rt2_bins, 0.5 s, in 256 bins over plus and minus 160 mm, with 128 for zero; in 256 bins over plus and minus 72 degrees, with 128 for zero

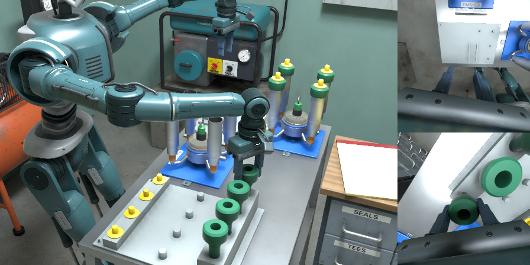R 617 -261 122, 0 0 -100, -72 -69 0, 54. L 479 271 272, 1 -1 -100, -40 -92 0, 42. Base. Camera 650 -1209 783, -15 86 -49, 98 18 2

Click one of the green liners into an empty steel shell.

0 128 129 181 128 128 128 151 128 128 128 128 128 128 157 128 128 128
